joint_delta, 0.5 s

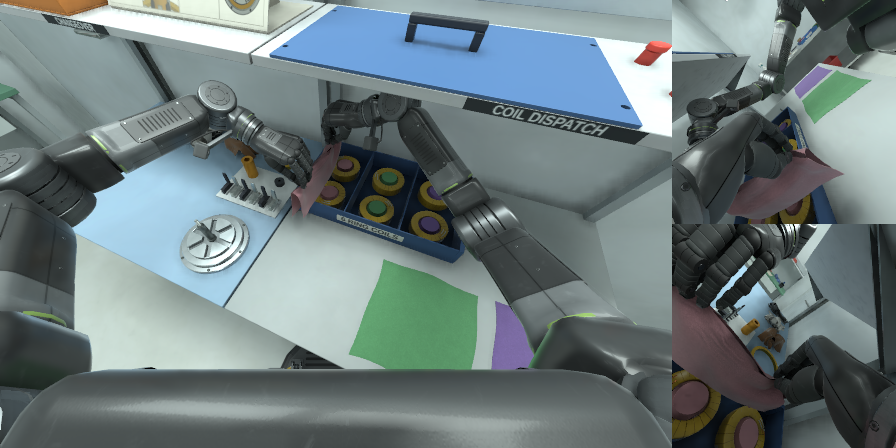R joints 61 13 -40 72 67 -59 -41, 627 16 182, 34 24 -91, 29 89 34, 0, tips 16 39 123, 22 50 126, 4 47 125, -12 47 122, -27 49 109. L joints 85 40 -87 80 142 -72 -88, 464 87 182, -6 -36 -93, 40 85 -35, 0, tips 15 -44 122, 21 -57 125, 4 -52 125, -12 -50 122, -28 -51 109. Torso joints 298. Base. Head 0 54. Camera 84 1 576, 55 0 -83, 0 -100 0

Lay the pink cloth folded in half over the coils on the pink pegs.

R570442521288553537331500t509549465i495467480m502486491r500500500l500500500 L495389527285501415432500t509456466i498528485m501514492r500500500l500499500 B500500500 E500500
